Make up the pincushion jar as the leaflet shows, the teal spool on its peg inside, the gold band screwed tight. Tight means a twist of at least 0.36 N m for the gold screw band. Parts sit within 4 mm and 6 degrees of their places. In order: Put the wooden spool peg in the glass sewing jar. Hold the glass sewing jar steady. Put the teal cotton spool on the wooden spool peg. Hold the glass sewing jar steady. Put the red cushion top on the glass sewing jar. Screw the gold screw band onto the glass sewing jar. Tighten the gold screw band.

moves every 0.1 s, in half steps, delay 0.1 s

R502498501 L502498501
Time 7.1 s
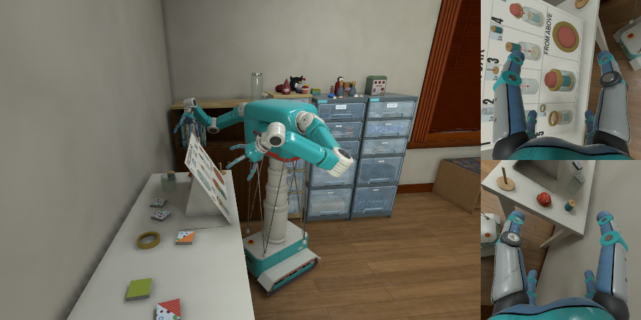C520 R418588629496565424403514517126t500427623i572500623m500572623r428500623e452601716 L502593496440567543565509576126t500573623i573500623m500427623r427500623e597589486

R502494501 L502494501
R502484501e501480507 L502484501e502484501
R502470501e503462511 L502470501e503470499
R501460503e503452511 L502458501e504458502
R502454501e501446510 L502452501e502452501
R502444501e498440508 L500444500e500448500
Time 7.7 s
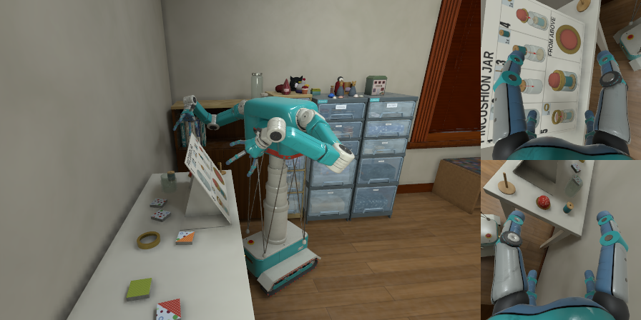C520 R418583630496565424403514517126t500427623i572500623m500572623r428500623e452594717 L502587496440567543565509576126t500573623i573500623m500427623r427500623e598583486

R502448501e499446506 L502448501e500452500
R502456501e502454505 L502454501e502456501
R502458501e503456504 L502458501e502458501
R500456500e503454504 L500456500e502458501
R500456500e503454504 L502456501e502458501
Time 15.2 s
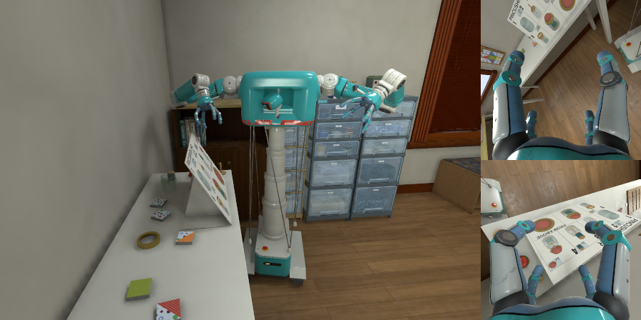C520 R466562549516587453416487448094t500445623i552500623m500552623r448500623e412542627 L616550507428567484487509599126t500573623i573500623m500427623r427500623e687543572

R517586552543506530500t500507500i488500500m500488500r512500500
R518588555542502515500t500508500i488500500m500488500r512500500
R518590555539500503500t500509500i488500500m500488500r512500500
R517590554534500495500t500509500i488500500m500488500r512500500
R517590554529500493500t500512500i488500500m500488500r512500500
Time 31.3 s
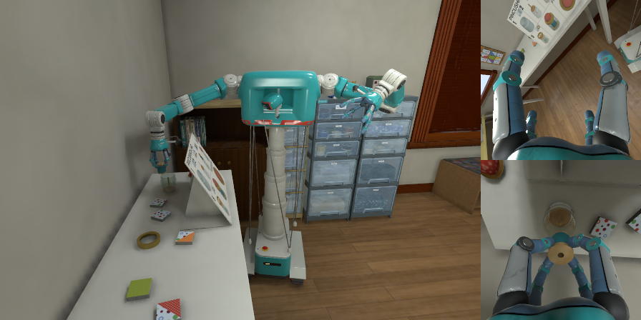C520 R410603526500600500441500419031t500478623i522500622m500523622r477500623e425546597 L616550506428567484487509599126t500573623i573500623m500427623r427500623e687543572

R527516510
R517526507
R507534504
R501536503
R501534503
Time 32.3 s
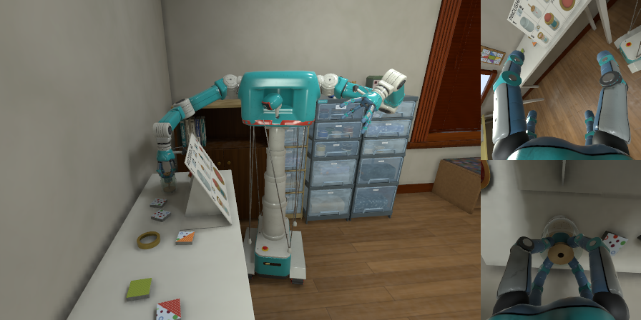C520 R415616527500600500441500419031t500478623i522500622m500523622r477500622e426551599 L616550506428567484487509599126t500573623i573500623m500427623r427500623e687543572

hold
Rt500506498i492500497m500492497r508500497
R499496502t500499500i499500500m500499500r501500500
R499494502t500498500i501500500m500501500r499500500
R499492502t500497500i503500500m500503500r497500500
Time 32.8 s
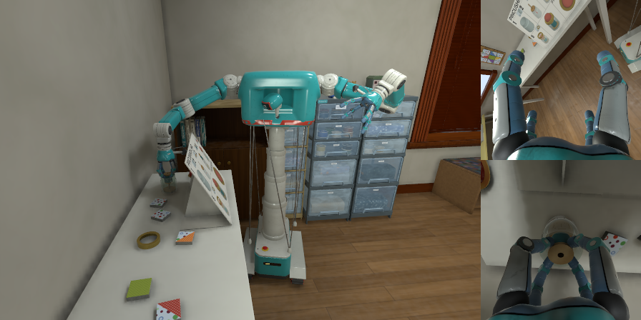C520 R415616527500600500441500419033t500477623i523500623m500523623r477500623e426551599 L616550506428567484487509599126t500573623i573500623m500427623r427500623e687543572

R502486501i503500500m500503500r497500500
R502478501t500498500
hold
R499492502t500498500i502500500m500501500r499500500
Rm500501500r499500500
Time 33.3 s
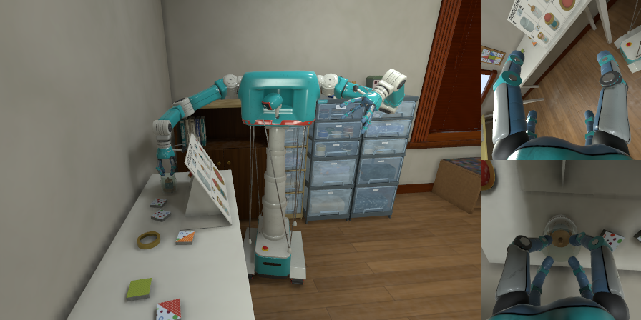C520 R415613527500600500441500419039t500474623i526500623m500526623r473500623e425550599 L616550506428567484487509599126t500573623i573500623m500427623r427500623e687543572

Rm500501500r499500500
R499494502t500496500i505500500m500505500r495500500
R497478510499500502500t500487500i513500500m500513500r487500500
R493464521496500503500t500480500i520500500m500521500r480500500
R486472552490500506500m500517500r483500500
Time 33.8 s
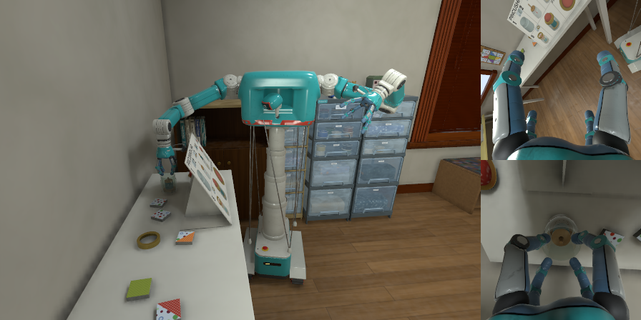C520 R415611528500600500441499419051t500468623i532500623m500532623r468500623e424549600 L616550506428567484487509599126t500573623i573500623m500427623r427500623e687543572

R481486583484500512500
R494494601480500517500
R515496601480500517500i502500500
R536498594487498511500
R549500587496498503500
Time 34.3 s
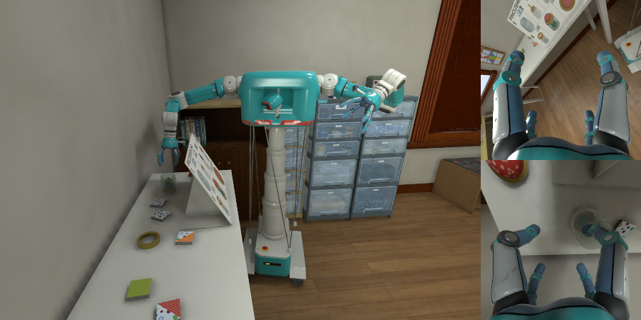C520 R413608548487598485442481421083t500452623i548500623m500548623r452500623e412542627 L615550507428567484487509599126t500573623i573500623m500427623r427500623e687543572

R556512577508500493500
R562524567517500484500
R568538547521500482500
R569548528518500483500
R557542517514500487500
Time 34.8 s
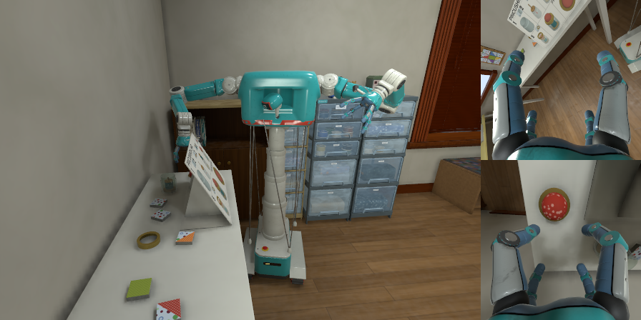C520 R428613567494600493441491420083t500452623i548500623m500548623r452500623e411539638 L616550506428567484487509599126t500573623i573500623m500427623r427500623e687543572

R541530513508500493500
R521514507504500497500
R507502504
hold
hold
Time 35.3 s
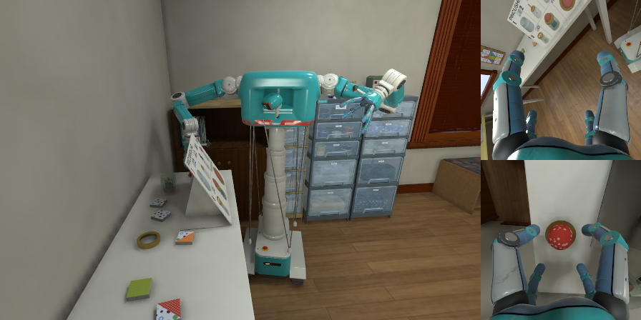C520 R438621570500600500441500419083t500452623i548500623m500548623r452500623e413547635 L616550506428567484487509599126t500573623i573500623m500427623r427500623e687543572

hold
R498516499t500509500i491500500m500491500r509500500
R495534497t500512500i488500500m500488500r512500500
R496546500t500512500i488500500m500488500r512500500
R497548501t500512500i488500500m500488500r512500500
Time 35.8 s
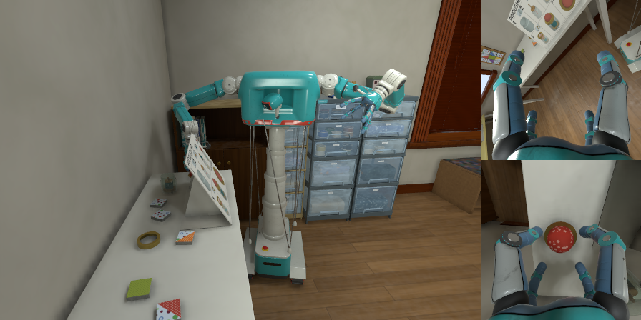C520 R437625569500600500441500419070t500459623i542500623m500542623r458500623e413549635 L616550506428567484487509599126t500573623i573500623m500427623r427500623e687543572

R499536502t500501500i498500500m500498500r502500500
R500520500t500505499i492500498m500492498r508500498
R500508500t500501500i495500500m500495500r505500500
Rt500499500
Rt500501500i499500500m500499500r501500500
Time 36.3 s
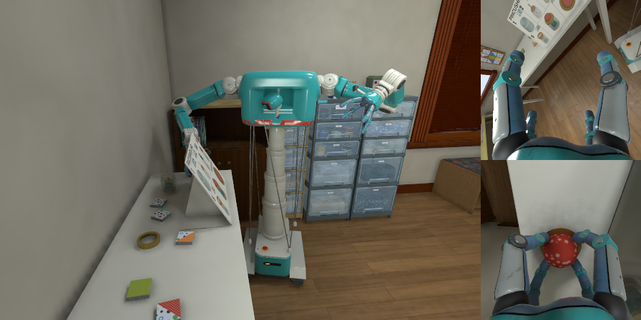C520 R437633569500600500441500419050t500468623i532500622m500531622r468500623e415554634 L616550506428567484487509599126t500573623i573500623m500427623r427500623e687543572

Rt500506499i493500498m500493498r508500498
Rt500511497i486500495m500486495r514500495
Rt500512497i484500495m500484495r517500495
R499494502r516500495
R498472499t500510497
R491448495
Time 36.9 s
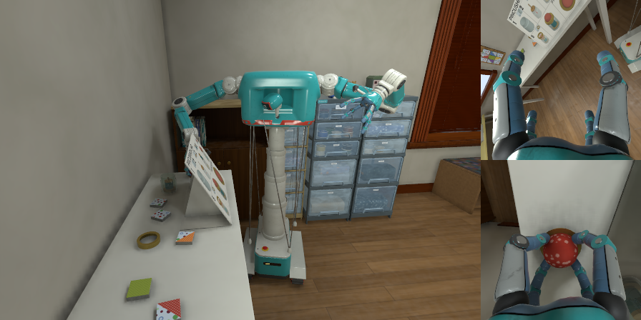C520 R437632569500600500441500419047t500469623i530500622m500530622r470500623e415554635 L616550506428567484487509599126t500573623i573500623m500427623r427500623e687543572

R469434481
R445434466
R430436456
R425440453
R429444446
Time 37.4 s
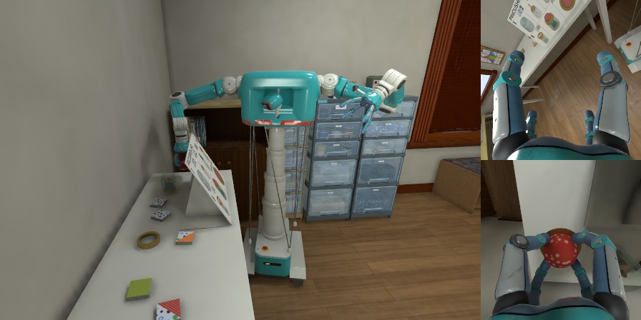C520 R425616562500600500441500419047t500469623i530500622m500530622r470500623e413545632 L616550506428567484487509599126t500573623i573500623m500427623r427500623e687543572

R436450437
R451464422
R465478409
R476490404
R484496406
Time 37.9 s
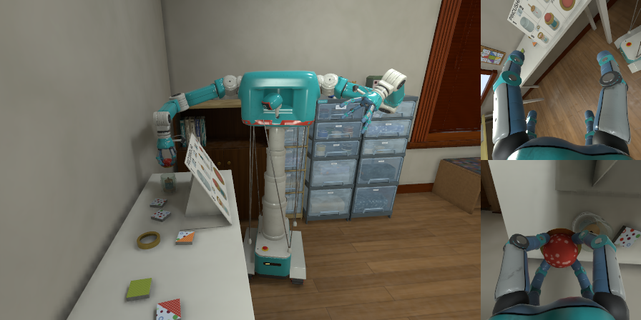C520 R411606541501600500441501419047t500469623i530500622m500530622r470500623e416545616 L616550506428567484487509599126t500573623i573500623m500427623r427500623e687543572

R491498423
R493498444
R496498473
hold
hold
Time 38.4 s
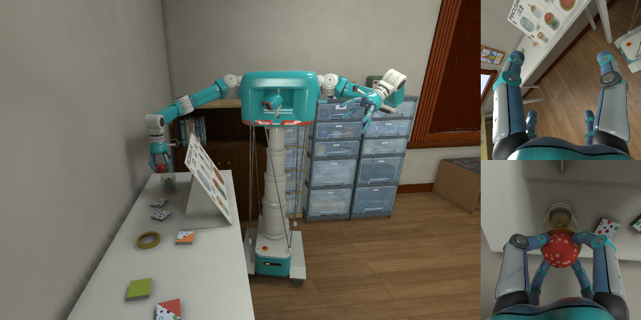C520 R409606526501600500441501419047t500469623i530500622m500530622r470500623e425547597 L616550506428567484487509599126t500573623i573500623m500427623r427500623e687543572

R499498502499500502500
hold
hold
R501496503
hold
hold
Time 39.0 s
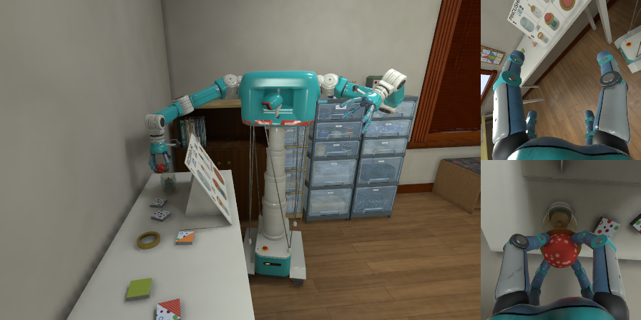C520 R409606526500600500441500419047t500469623i530500622m500530622r470500623e425547597 L616550506428567484487509599126t500573623i573500623m500427623r427500623e687543572

R507500504
R518502505
R526506507
R528510508
R520518506
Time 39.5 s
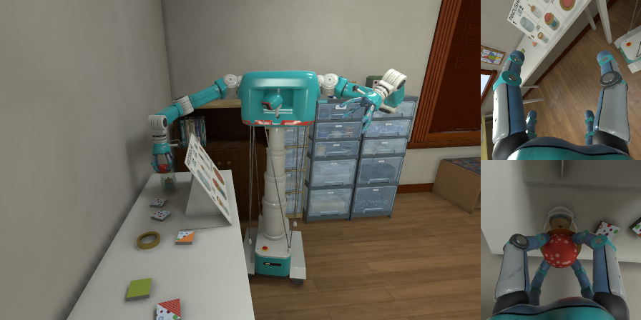C520 R412607526500600500441500419047t500469623i530500622m500530622r470500623e425548598 L616550506428567484487509599126t500573623i573500623m500427623r427500623e687543572

R512524504t500511496i485501495r515501495e503506499
R505522503i485501495r515501495
R502514501i485501495r515501495
R501508503i485501495r515501495
Ri485501495r515501495
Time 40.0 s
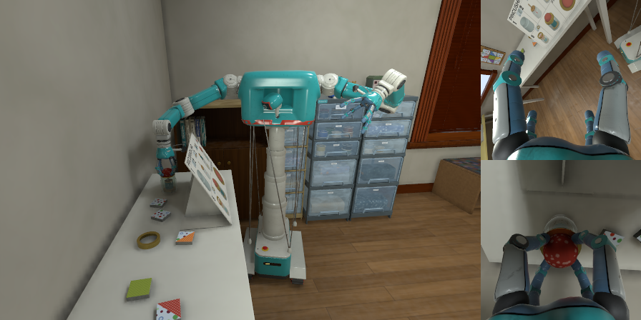C520 R415613527500600500441500419047t500469623i530500622m500530622r470500623e425550599 L616550506428567484487509599126t500573623i573500623m500427623r427500623e687543572

Ri485502495r515502495
Ri485502495r515502495
Rt500508498i489501497m500489497r512501497
R499496502t500503499i496500499m500496499r504500499
Rt500499500i501500500m500501500r499500500
R500494500t500498500i502500500m500502500r498500500
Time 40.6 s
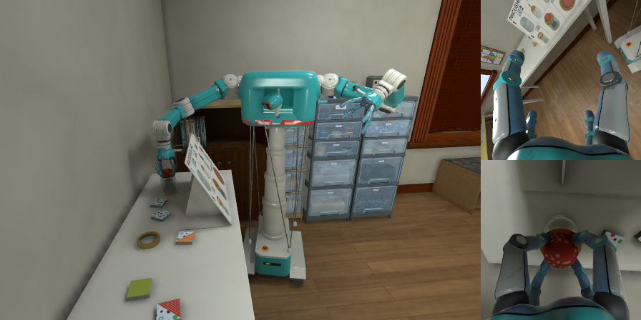C520 R415613527500600500441500419048t500469623i531500623m500530623r469500623e425550599 L616550506428567484487509599126t500573623i573500623m500427623r427500623e687543572

R500490500t500497500i503500500m500503500r497500500
R500472500t500496500i504500500m500504500r496500500
R501452503500498500500t500488500i512500500m500512500r488500500
R502432505496480503500t500481500i519500500m500520500r481500500
R500422509490458506500t500479500i522500500m500523500r478500500
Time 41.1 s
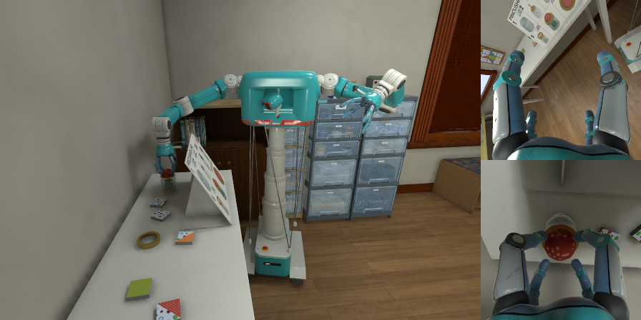C520 R415608527500600500442500419060t500462623i537500623m500536623r463500623e424548599 L616550506428567484487509599126t500573623i573500623m500427623r427500623e687543572

R500424513484446509500
R500434516478442511500i509500500
R501444519474442515500r496500500
R500452521472444519500
R497464530470446523500i501500500
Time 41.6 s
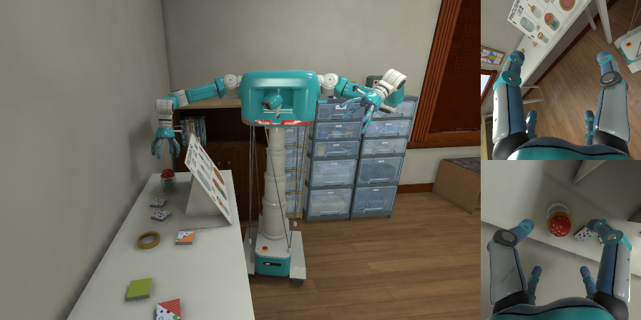C520 R415590530493598481486481403103t500441623i558500623m500558623r442500623e415539613 L616550506428567484487509599126t500573623i573500623m500427623r427500623e687543572

R497474539470446527500
R498486551472448531500
R497492557474448532500
R496496559480448533500
R497498557487452534500
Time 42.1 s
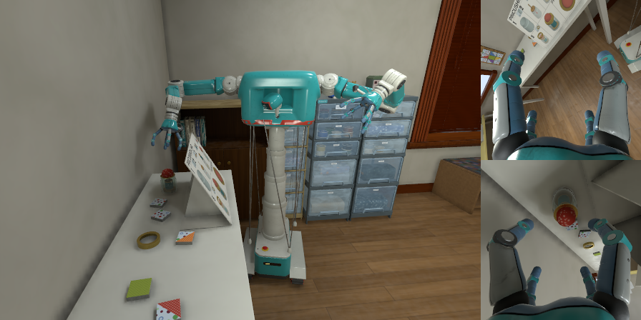C520 R413585540485586451541460418104t500441623i559500623m500559623r441500623e410525637 L616550506428567484487509599126t500573623i573500623m500427623r427500623e687543572

R498498546492460528500
R500498534497472519500
R499498520500486509500
hold
R499498502500500500500
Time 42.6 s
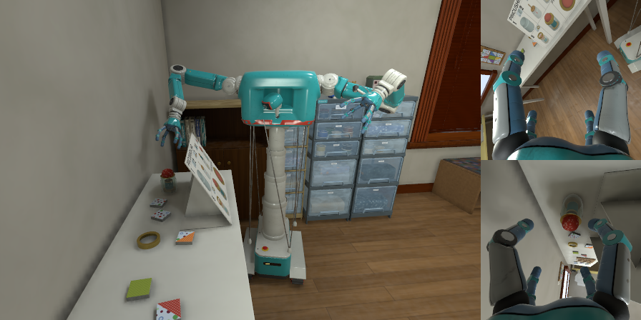C520 R413584551484579441572468438104t500441623i559500623m500559623r441500623e412508646 L616550506428567484487509599126t500573623i573500623m500427623r427500623e687543572

hold
hold
R499498502 L499498502
B505501501
B513501504
B522501505
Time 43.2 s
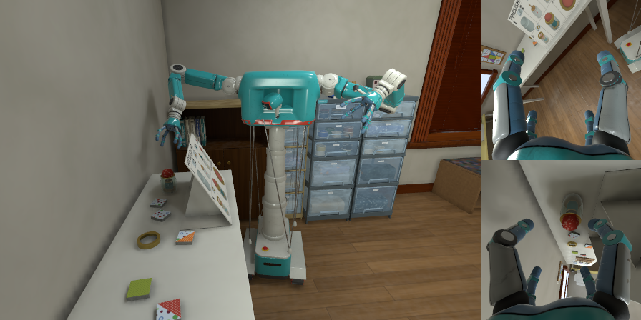C520 R413584549484579440573468439104t500441623i559500623m500559623r441500623e412508644 L616550506428567483486510599126t500573623i573500623m500427623r427500623e687543571

B531501505
B540500506
B548500507
B555500510
B560501513
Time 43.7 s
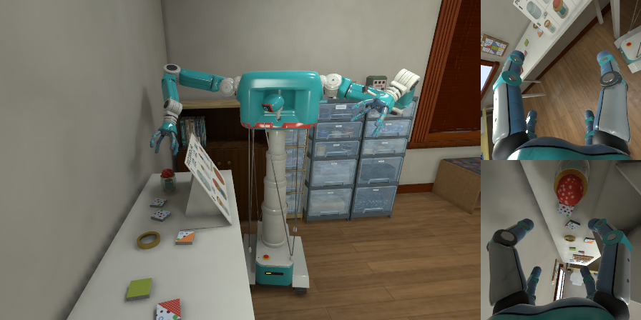C520 R415584521487579440575468442104t500441623i559500623m500559623r441500623e409508619 L620550488429567480482510598126t500573623i573500623m500427623r427500623e688543559

B564501515
B568501514
B569501514
B569501514
B568502513
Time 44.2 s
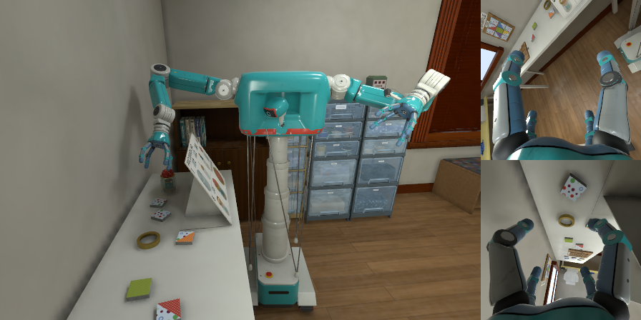C520 R420585473492579439580468449104t500441623i559500623m500559623r441500623e407508573 L627551457430567475474509596126t500573623i573500623m500427623r427500623e690543534

L500496503 B565502511
B561502508
B556502506
B549503504
B542503500
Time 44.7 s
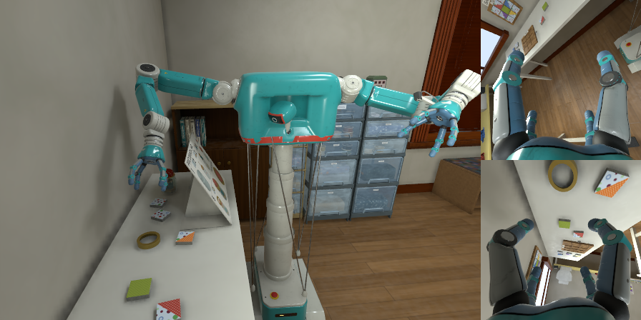C520 R429585430497579439584469455104t500441623i559500623m500559623r441500623e408508527 L637551430433567469466509594126t500573623i573500623m500427623r427500623e693543511

B534503495
B524504492
B515504491
hold
hold
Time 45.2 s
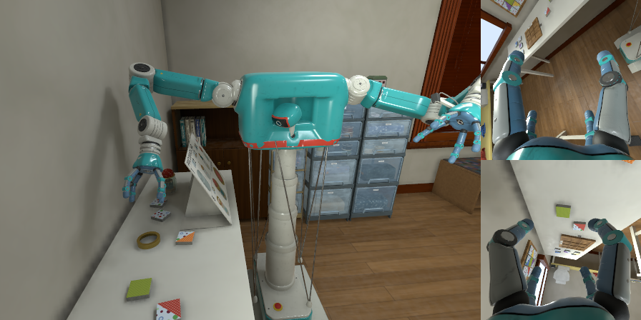C520 R432585413498579439584469457104t500441623i559500623m500559623r441500623e409508506 L640550418433567468465509593126t500573623i573500623m500427623r427500623e695543499

hold
hold
hold
hold
hold
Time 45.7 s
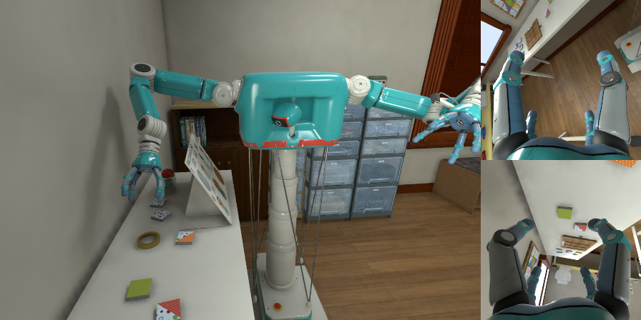C520 R431585415497579439584469456104t500441623i559500623m500559623r441500623e409508508 L639550417433567469466509594126t500573623i573500623m500427623r427500623e694543496

R499500504502498501500 B500500500
R494522510508486509500
R487546518516472519500
R482562524526464522500
R479568527539458523500
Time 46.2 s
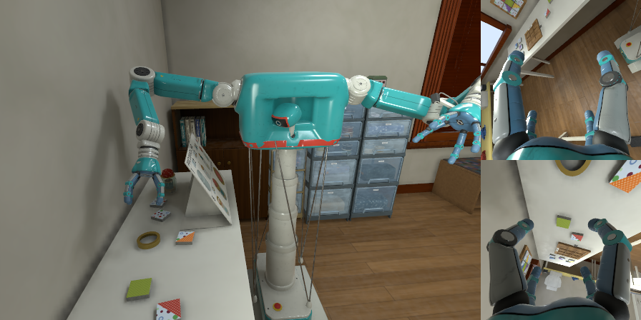C520 R429592418498584445592480465104t500441623i559500623m500559623r441500623e409511508 L638550417433567469466509594126t500573623i573500623m500427623r427500623e694543496

R479572527548454520500
R482572524552452516500
R482574527551450512500
R484574528546448508500
R485564527533452505500
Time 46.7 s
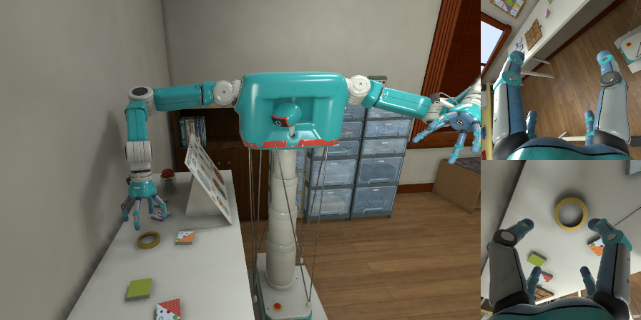C520 R424612426500599487600501505104t500441623i559500623m500559623r441500623e409529500 L638550417433567469466509593126t500573623i573500623m500427623r427500623e694543496

R487550521519462503500
R491528513509478502500
hold
R499498502
hold
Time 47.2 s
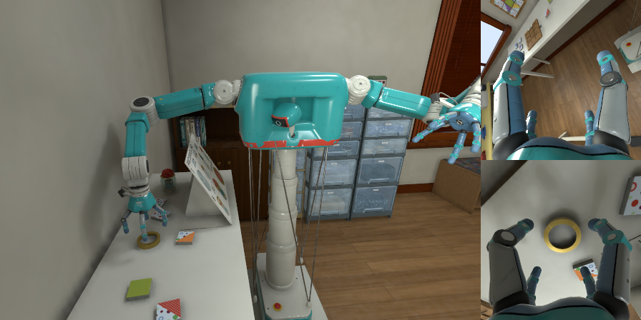C520 R422622430500600500596500528104t500441623i559500623m500559623r441500623e411538495 L638550417433567469466509594126t500573623i573500623m500427623r427500623e694543496

hold
R500518503t500508500i493500500m500492500r507500500
R502538504498500499500t500512500i488500500m500487500r511500500
R503550505t500511500i488500500m500487500r511500500
R502550504i488500500m500487500r511500500
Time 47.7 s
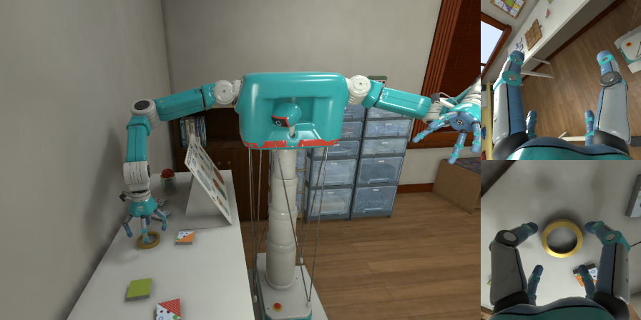C520 R422628430500600500596500528087t500450623i551500623m500550623r448500623e412540495 L638550417433567469466509594126t500573623i573500623m500427623r427500623e694543496

R502538501t500503500i488500500m500489500r512500500
R500522500t500504500i495500500m500495500r511500500
R500508500t500506500i495500500m500495500r505500500
Rt500499500i499500500m500499500r501500500
Rt500503500i491500499m500492499r507500499
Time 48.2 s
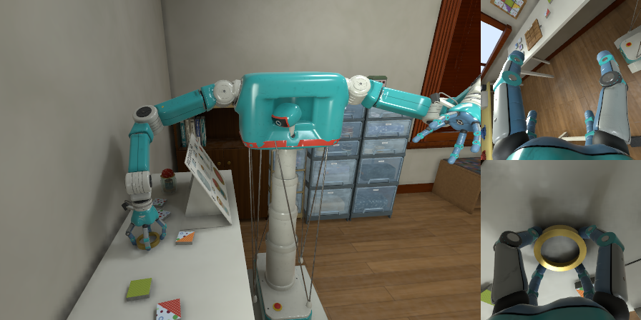C520 R423635430500600500596500528072t500455623i543500623m500541623r458500624e414546494 L639550417433567469466509594126t500573623i573500623m500427623r427500623e694543496

Rt500509499i484500497m500485497r515500497
Rt500513498i480500496m500481496r519500496
Rr519500496
R500496503
R500472503500498500500
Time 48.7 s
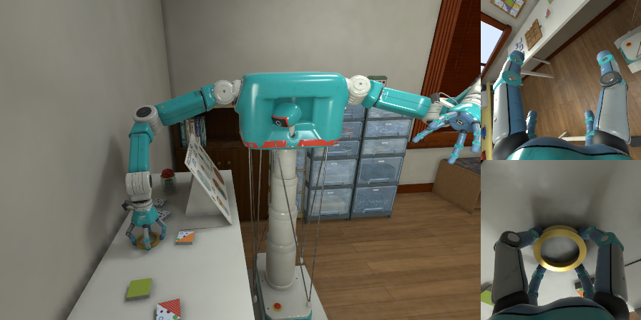C520 R423635430500600500596500528069t500456623i541500623m500539623r459500623e414546494 L639550417433567469466509594126t500573623i573500623m500427623r427500623e694543496

R500444506500490500500
R508430518500466500500
R514432533500442500500
R514436539500432500500
R516438540500428500500
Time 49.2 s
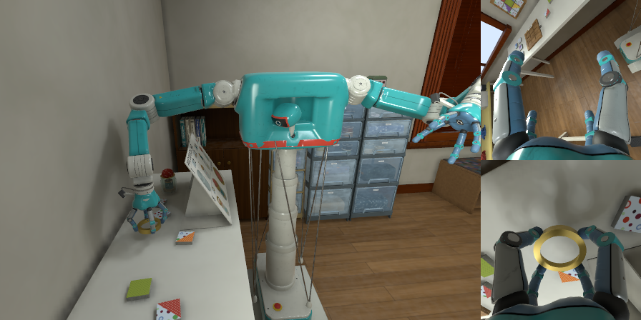C520 R424621435500600499583500556069t500456623i541500623m500539623r459500623e410536498 L638550417433567469466509594126t500573623i573500623m500427623r427500623e694543496

R516440540501428498500
R516440540501428498500
R514442539500430500500
R516444537500434500500
R512454532503446500500
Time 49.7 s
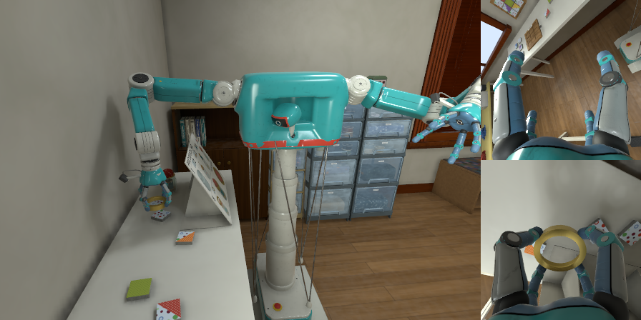C520 R428605446500600499531501595069t500456623i541500623m500539623r459500623e408517505 L638550417433567469466509594126t500573623i573500623m500427623r427500623e694543496

R509466521501460498500
R504482511500478500500
hold
hold
hold
B497500499
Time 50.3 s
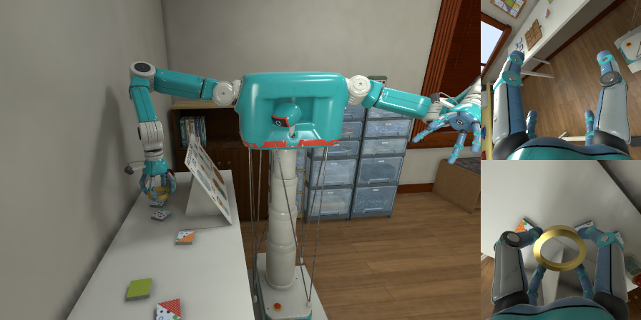C520 R430600450499600500506500600069t500456623i541500623m500539623r459500623e409507507 L638550417433567469466509594126t500573623i573500623m500427623r427500623e694543496

B488500496
B475500490
R499494510 B462500487
B452500484
B444499479
